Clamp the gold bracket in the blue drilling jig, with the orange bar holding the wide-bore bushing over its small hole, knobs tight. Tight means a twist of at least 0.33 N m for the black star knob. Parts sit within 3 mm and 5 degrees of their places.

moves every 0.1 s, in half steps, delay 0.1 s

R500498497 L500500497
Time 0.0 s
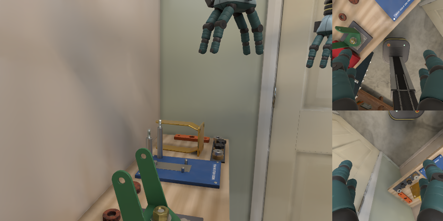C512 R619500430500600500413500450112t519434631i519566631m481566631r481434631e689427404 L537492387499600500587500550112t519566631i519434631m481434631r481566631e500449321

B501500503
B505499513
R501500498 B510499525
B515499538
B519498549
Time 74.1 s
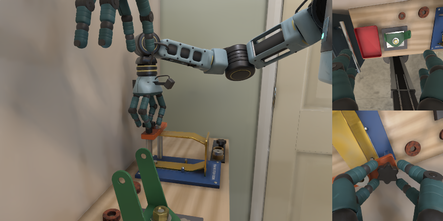C512 R488543422504600498457499410029t518477631i519523631m481523631r481477631e558499446 L483492344500600500535500594112t519566631i519434631m481434631r481566631e496449270

R501498498503370500500
R504498498503370500500
R504498498504368498500
R504498498504368498500
R503498500503370500500
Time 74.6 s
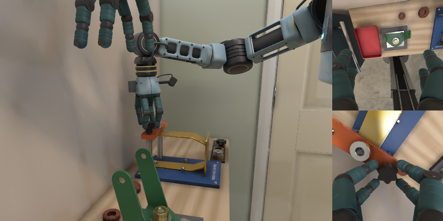C512 R488543422503600504554502416029t518477631i519522631m481523631r481478631e557494448 L483492344500600500535500594112t519566631i519434631m481434631r481566631e496449270

R504500498503370500500
R504498498503370500500
R504498498503370500500
R503498500503370500500
R503500500503370500500
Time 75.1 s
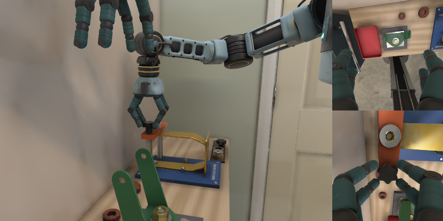C512 R488543422498600507600502501029t518477631i519522631m481523631r481478631e558491451 L483492344500600500535500594112t519566631i519434631m481434631r481566631e496449270

R503500500503370500500
R503498500503370500500
R504498501504370501500
R504498501503370500500
R503498500503370500500
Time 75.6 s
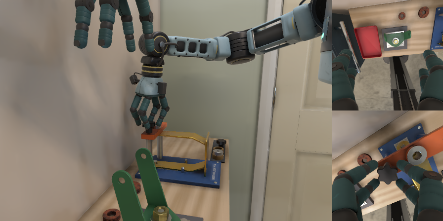C512 R488543422492600504552501586029t518477631i519522631m481523631r481478631e561488454 L483492344500600500535500594112t519566631i519434631m481434631r481566631e496449270

R503498500503370500500
R503500500503370500500
R502500501503370500500
R502498501503370500500
R502498501503370500500
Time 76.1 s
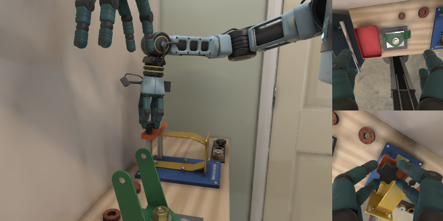C512 R488543422491600497455499589029t518477631i519522631m481523631r481478631e562485456 L483492344500600500535500594112t519566631i519434631m481434631r481566631e496449270

R503498500504370501500
R501498498506370500500
R501498498503392500500t500505500i500495500m500496500r500505500
R501498498501430498500
R503500500500468500500t500505500i500495500m500496500
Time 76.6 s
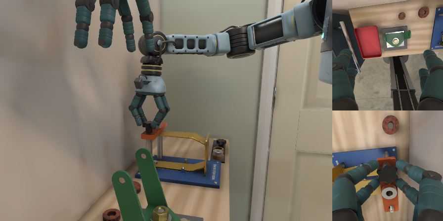C512 R488543422496600494403497523022t518481631i519519631m481520631r481481631e561484455 L483492344500600500535500594112t519566631i519434631m481434631r481566631e496449270

Rt500505500i500495500m500496500r500505500
Rt500505500i500495500m500496500
R503498500500500500500t500505500i500495500m500496500r500505500
Rt500499500i500494500m500501500r500505500
Ri500494500r500505500
R501500498500524500500i500493499r500506500
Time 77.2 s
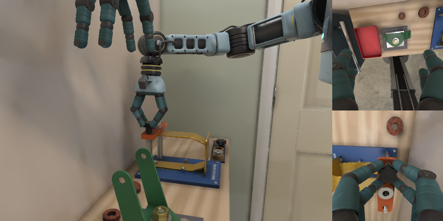C512 R488543422496600494402497518014t519485631i519515632m481517631r481485632e561484455 L483492344500600500535500594112t519566631i519434631m481434631r481566631e496449270

R503500500500568500500i500492499r500507499
R503500500497606500500i500491499r500508499
R503500500496624502500i500491498r500509498
R503502500496630502500r500509498
R503502500497632500500t500501500i500493497r500506498
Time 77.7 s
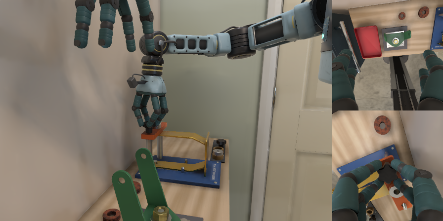C512 R488543422492600496432498573013t519483631i519513634m481518631r481486633e562485456 L483492344500600500535500594112t519566631i519434631m481434631r481566631e496449270

R503502500497632500500t500505498i500486494m500493498r500512495
R501502498497632500500t500509497i500480491m500487496r500518492
R503502497497632503500t500511496i500477489m500484494r500522490
R501500498497632503500m500488495
R501500498496632502500i500477489
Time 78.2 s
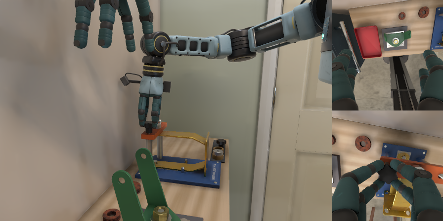C512 R488543422491600503527500596008t519487630i519512633m481513630r481487632e562487455 L483492344500600500535500594112t519566631i519434631m481434631r481566631e496449270

R501500498497630500500
R501500498497630500500
R501500498497630500500r500522490
R501500498496632502500
R501500498497632503500
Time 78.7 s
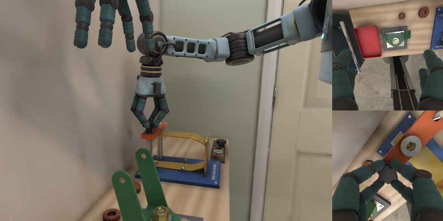C512 R488543422496600507596502528008t519488630i519511633m481513630r481487632e559490451 L483492344500600500535500593112t519566631i519434631m481434631r481566631e496449270

R501500498499632502500
R501500498497632500500
R500500500496632502500
R502500501496630502500
R502500501496630502500e498524485
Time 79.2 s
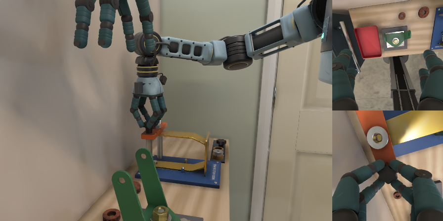C512 R488543422502600506574502433007t519488630i519511633m481513630r481487632e557494448 L483492344500600500535500593112t519566631i519434631m481434631r481566631e496449270

R502500501496632502500
R502500501496632502500
R502500501499632502500
R503500500499632502500
R503500500499632502500
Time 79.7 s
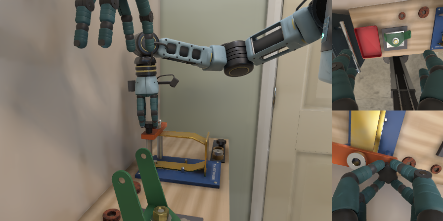C512 R488543422505600499481500402007t519488630i519511633m481513630r481487632e558498446 L483492344500600500535500594112t519566631i519434631m481434631r481566631e496449270

R503500500497606503500
R503500500499562502500
R503500500499526502500
hold
hold
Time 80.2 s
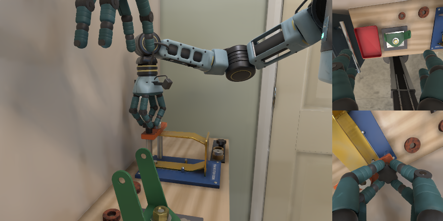C512 R488543422502600496430499429007t519488630i519511633m481513630r481487632e559501446 L483492344500600500535500594112t519566631i519434631m481434631r481566631e496449270

hold
Rt500504499i500488496m500494498r500511496
Rt500499500i500499500m500499500r500499500
Rt500498500i500502500m500502500r500498500
Rt500496500i500504500m500504500r500496500
Rt499490500i500513498m500510500r500489498
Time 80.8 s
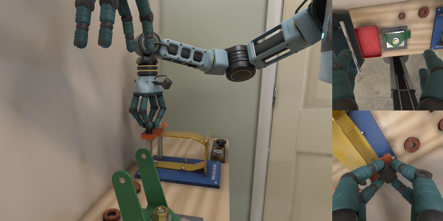C512 R488543422502600496430498429011t519486630i519513633m481515630r481484633e559501446 L483492344500600500535500594112t519566631i519434631m481434631r481566631e496449270

Rt499489501i500513498m500512501
Rt499493501i500510498r500492498
Rt500499500i500502499m500501500r500499499
Rt500501500i500498500m500498500r500502500
hold
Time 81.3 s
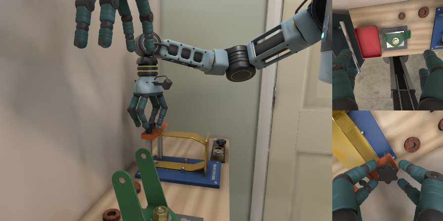C512 R488543422502600496430498429031t519477631i519524631m481524631r481476631e559501446 L483492344500600500535500594112t519566631i519434631m481434631r481566631e496449270

hold
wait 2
R503498500501454498500
R501498498503410500500
R501500498503378500500
R501498498503372500500
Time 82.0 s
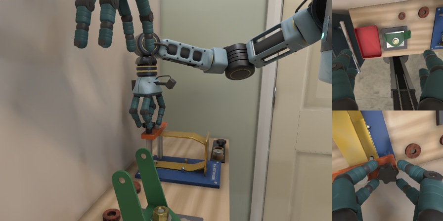C512 R488543422504600498466500406030t519477631i519523631m481523631r481477631e558499446 L483492344500600500535500594112t519566631i519434631m481434631r481566631e496449270

R501498498504370498500
R503498497504370498500
R503498497503370500500
R504498498503370500500
R503498500503370500500
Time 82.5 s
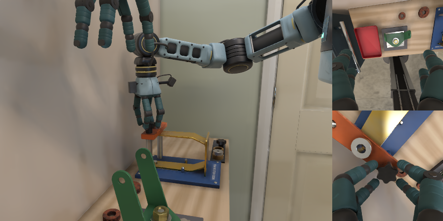C512 R488543421503600505562502422030t519477631i519523631m481523631r481477631e557494448 L483492344500600500535500593112t519566631i519434631m481434631r481566631e496449270

R503498500503370500500
R503498500503370500500
R504500498503370500500
R503498500504370498500
R504500498504370498500
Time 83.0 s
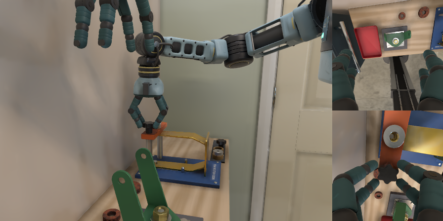C512 R488543421497600507599502511030t519477631i519523631m481523631r481477631e559490451 L483492344500600500535500594112t519566631i519434631m481434631r481566631e496449270

R504498501503370500500
R504498501503370500500
R504498501503370500500
R503500500503370500500
R503498500503370500500
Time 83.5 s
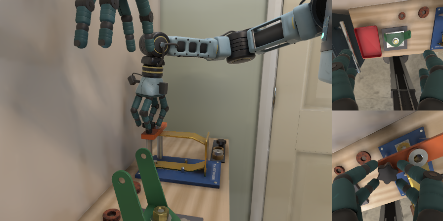C512 R488543422491600504543500590030t519477631i519523631m481523631r481477631e561487454 L483492344500600500535500594112t519566631i519434631m481434631r481566631e496449270

R502498501503370500500
R502498501503370500500
R502498501503370500500
R502498501503370500500
R503500500503370500500
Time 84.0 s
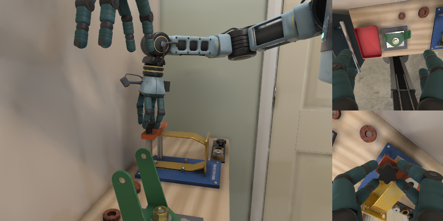C512 R488543422492600497446498584030t519477631i519523631m481523631r481477631e562485456 L483492344500600500535500594112t519566631i519434631m481434631r481566631e496449270

R503500500504370498500
R500498500503376500500t500504500i500495500m500496500r500505500
R501498498503410500500
R501500498502450501500t500504500i500494500m500496500r500505500
Rt500504500i500494500m500496500r500505500
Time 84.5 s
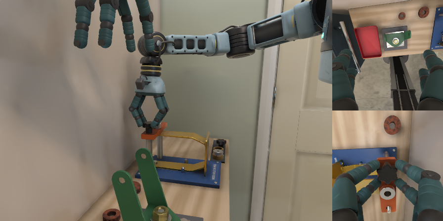C512 R488543422496600494402497521021t519481631i519518631m481520631r481481631e561484455 L483492344500600500535500594112t519566631i519434631m481434631r481566631e496449270

Rt500504500i500494500m500496500r500505500
R503498500t500504501i500494500m500496501r500501500
Rt500504501i500499500m500496501r500499500
Rt500505500m500495500
R503500500500506500500t500507499m500494499
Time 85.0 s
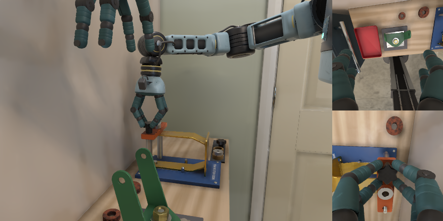C512 R488543422496600494402497518013t519485632i519515632m481516632r481482632e561484455 L483492344500600500535500594112t519566631i519434631m481434631r481566631e496449270

R503500500498540499500t500508499m500493499
R503500500497578500500m500493499
R503500500497606500500t500508499m500493499
R503500500497614500500m500492499
R503500500497618500500m500491498
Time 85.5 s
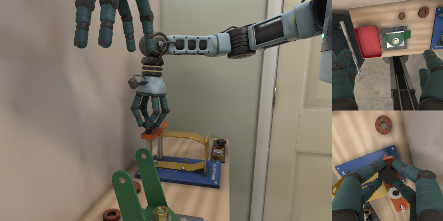C512 R488543422493600496427498568010t520489633i519515632m481515633r481482631e562485456 L483492344500600500535500594112t519566631i519434631m481434631r481566631e496449270

R503500500497618500500t499507498m500490498
R501500498496618502500m500490498
R503500497496616502500t499509496i500492497m500489496r500507498
R503500497497616503500t499514494i500486495m500484493r500513496
R501500498499610502500t499517492i500482492m500478489r500517493
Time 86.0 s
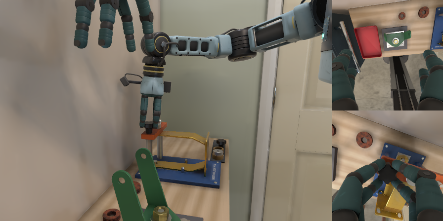C512 R488543422491600501509500600008t520490633i519513631m481513633r481485631e562487455 L483492344500600500535500594112t519566631i519434631m481434631r481566631e496449270

R501500498499578502500
hold
hold
hold
hold
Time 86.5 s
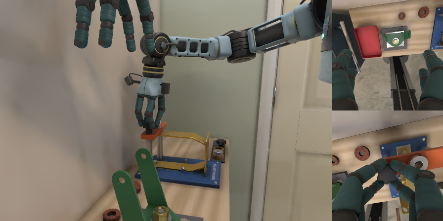C512 R488543422491600504542500591005t520491632i519512631m481512632r481486630e561488454 L483492344500600500535500593112t519566631i519434631m481434631r481566631e496449270

R501498498499540502500
R501498498497580500500
R500498497497608500500
R500498497499614502500
R500500497497616503500
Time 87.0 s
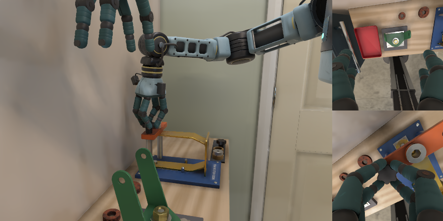C512 R488543422494600506584501555005t520491632i519512631m481512632r481487630e560489453 L483492344500600500535500594112t519566631i519434631m481434631r481566631e496449270

R501500498497618503500
R500498500497618503500
R500498500497618500500
R500498500497618500500
R500500500497612500500
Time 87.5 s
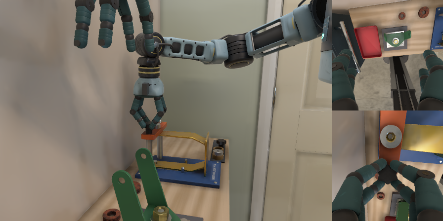C512 R488543422500600507595502468004t520491632i519511630m481513632r481488630e558492450 L483492344500600500535500594112t519566631i519434631m481434631r481566631e496449270

R500498500499578502500
hold
hold
Rr500510495
hold
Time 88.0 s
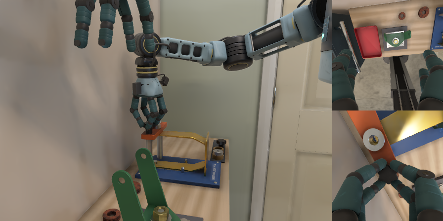C512 R488543422502600506580502440004t520491632i519511630m481513632r481488630e557493449 L483492344500600500535500594112t519566631i519434631m481434631r481566631e496449270

hold
hold
hold
hold
hold
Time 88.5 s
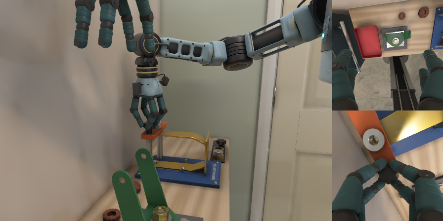C512 R488543422502600506579502439004t520491632i519511630m481513632r481488630e557493449 L483492344500600500535500594112t519566631i519434631m481434631r481566631e496449270

hold
hold
hold
hold
hold
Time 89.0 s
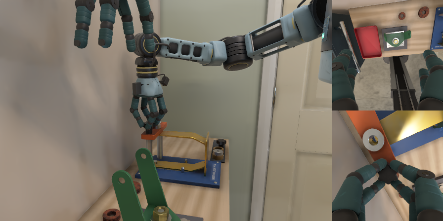C512 R488543422502600506579502439004t520491632i519511630m481513632r481488630e557493449 L483492344500600500535500594112t519566631i519434631m481434631r481566631e496449270

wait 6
R503498500t499511495i500488495m500483493r500509496
Rt499504499i500495499m500494498r500503499
Rt500499500i500501500m500501500r500499500
R503498500500500500500t500497500i500503500m500503500r500497500
Rt500495500i500505500m500505500r500495500
R503496500t498485499i500514500m500511499r500486500
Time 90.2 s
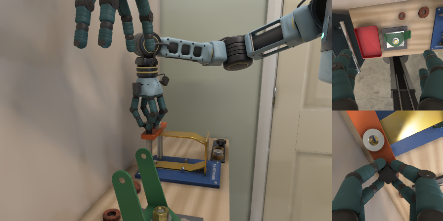C512 R488543422502600506579502439010t521488632i519515631m481516633r481485630e557493449 L483492344500600500535500594112t519566631i519434631m481434631r481566631e496449270

R503488500t498484498i500516500m500511498r500484500
R503480500t498492499m500507499r500486501
R507472504t499500499i500501500m500501499r500498500
R513472509t500503500i500495500m500498500r500506501
R528478522t500502500
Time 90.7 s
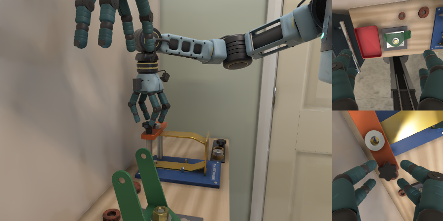C512 R489539422502600506579502439033t519477631i519526631m481524631r481473631e558491450 L483492344500600500535500594112t519566631i519434631m481434631r481566631e496449270

R545490540r500505500
R566504558
R580514573
R590524579
R595530583
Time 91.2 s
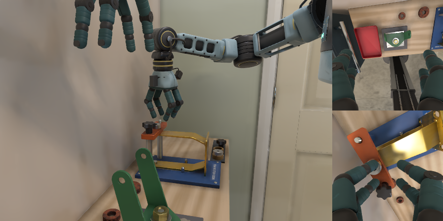C512 R502540435501600506579503439029t519477631i519523631m481523631r481477631e573491460 L483492344500600500535500594112t519566631i519434631m481434631r481566631e496449270

R596534582
R596536582
R594538580500498500500
R594540580
R596542579
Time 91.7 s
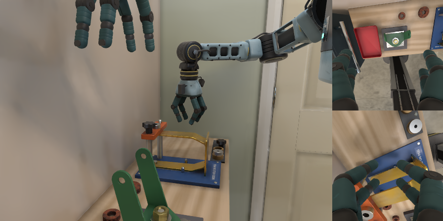C512 R523549454501600506580503439029t519477631i519523631m481523631r481477631e598486468 L483492344500600500535500594112t519566631i519434631m481434631r481566631e496449270

R596544579498500499500
R594544578
R593542579497500500500
R588542575496498502500
R584540571496496502500
